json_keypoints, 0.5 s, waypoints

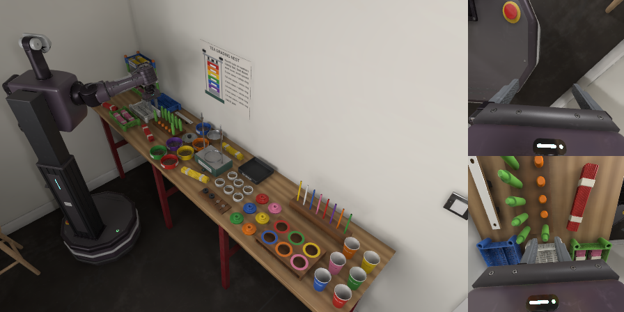R 498 -328 919, 0 0 -100, -81 58 0, 34. L 74 293 393, 0 0 -100, 0 100 0, 110. Base. Camera -1198 -1250 2101, 73 16 -66, 21 -98 0
{"right": {"points": [498.3, -327.7, 1038.7, 520.5, -343.8, 918.8, 476.4, -312.5, 918.6]}, "left": {"points": [74.0, 293.1, 513.3, 73.8, 358.2, 393.3, 73.9, 228.2, 393.2]}, "base": [0.0, 0.0, 0.000]}

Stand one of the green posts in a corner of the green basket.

{"right": {"points": [499.5, -327.0, 985.3, 521.9, -343.1, 865.4, 477.8, -311.8, 865.2]}, "left": {"points": [73.9, 293.2, 513.3, 73.9, 358.2, 393.3, 73.9, 228.2, 393.2]}}
